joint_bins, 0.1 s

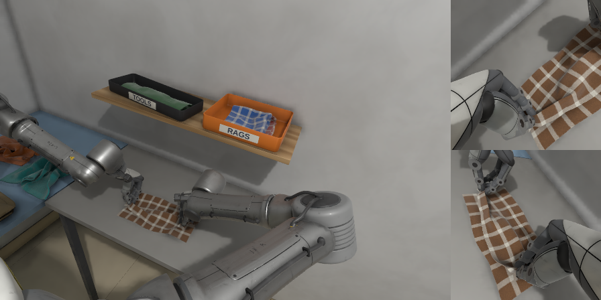R joints 81 54 -102 116 63 -37 55, 570 -85 42, -27 0 -96, 73 65 -21, 0, tips 17 44 134, 25 55 136, 6 56 137, -11 51 132. L joints 72 55 -92 124 48 -68 92, 557 130 42, -26 0 -96, -96 7 26, 0, tips 18 -46 133, 25 -59 135, 7 -58 134, -12 -54 132. Torso joints 698. Base. Camera 62 -352 752, 78 25 -57, 38 -91 13

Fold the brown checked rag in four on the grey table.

128 128 128 128 128 128 128 0 128 128 128 128 128 128 128 128 128 128 128 128 128 128 128 128 128 128 128 0 128 128 128 128 128 128 128 128 128 128 128 128 128 128 128 128
